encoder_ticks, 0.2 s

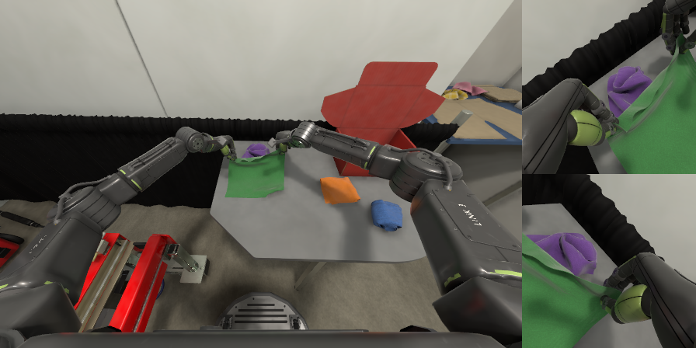R joints 78 24 -91 69 52 -43 44, 674 -85 862, 14 4 -99, 95 29 15, 0, tips 16 44 122, 22 56 125, 4 56 125, -13 52 122, -27 54 109. L joints 62 32 -63 74 64 -45 22, 643 114 863, 4 -30 -95, -94 30 -14, 0, tips 12 -44 124, 19 -50 125, 4 -50 127, -13 -47 121, -27 -49 110. Torso joints 393. Base. Head 0 48. Camera 103 0 1360, 67 0 -74, 0 -100 0
2939,2321,1014,2829,2639,1560,2543,0,16,44,122,22,56,125,4,56,125,-13,52,122,-27,54,109,2750,2414,1327,2886,2779,1533,2296,0,12,-44,124,19,-50,125,4,-50,127,-13,-47,121,-27,-49,110,393,0,0,2048,2047,2593

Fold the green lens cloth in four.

2936,2308,1018,2789,2660,1591,2504,0,17,53,118,21,48,122,5,53,123,-13,52,122,-27,54,109,2747,2411,1327,2884,2757,1543,2313,0,18,-70,112,20,-35,118,5,-42,122,-13,-47,122,-27,-49,110,393,0,0,2048,2047,2593
